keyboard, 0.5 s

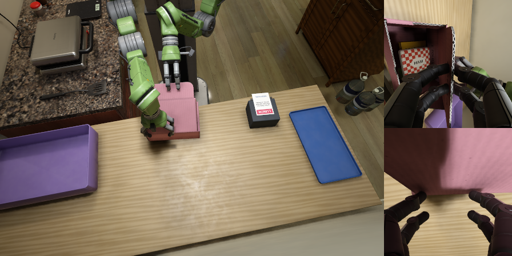R -168 782 367, 0 100 0, 100 0 3, 65, tips 19 -41 147, 18 40 147, -18 41 147, -18 -40 146. L -102 673 505, 3 64 -77, 2 -77 -64, 0, tips 19 9 145, 18 -3 144, -18 -3 144, -18 9 146. Base. Camera 897, -4 90 43, 100 4 0

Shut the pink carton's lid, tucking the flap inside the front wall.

R> d1 f2 w1 L> d1 f6 w4 k9 q1
